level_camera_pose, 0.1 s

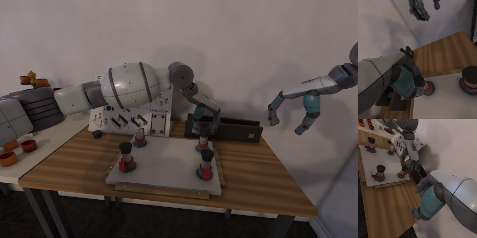R 362 218 460, -1 100 0, -58 -1 81, 52, tips 21 22 153, 34 94 155, 9 94 155. L 125 319 584, 0 100 0, -96 0 -30, 35, tips 22 -29 153, 34 -85 155, 8 -83 154. Camera 436, 2 43 90, 100 -5 0
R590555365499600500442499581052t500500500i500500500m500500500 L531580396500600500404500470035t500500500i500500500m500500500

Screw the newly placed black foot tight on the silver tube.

L531580396500600500400500501019t501476494i498515496m500510496
